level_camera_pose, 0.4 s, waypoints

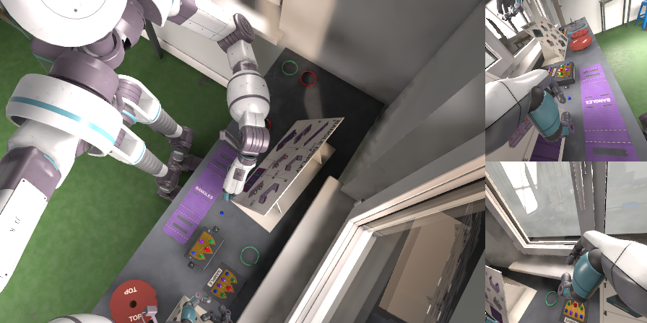R -80 1114 -86, 38 71 60, 85 0 -53, 12, tips 24 35 133, 26 81 135, 9 54 93. L -56 1336 291, -17 99 0, 23 4 97, 12, tips 25 -35 133, 26 -81 135, 9 -54 93. Camera 1420, -1 96 28, 100 1 0
R480779228538571560585500447012t500500500i500500500m500500500 L486834323483599500523504597012t500500500i500500500m500500500

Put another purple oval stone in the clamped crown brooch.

L489835329481598500521504598012
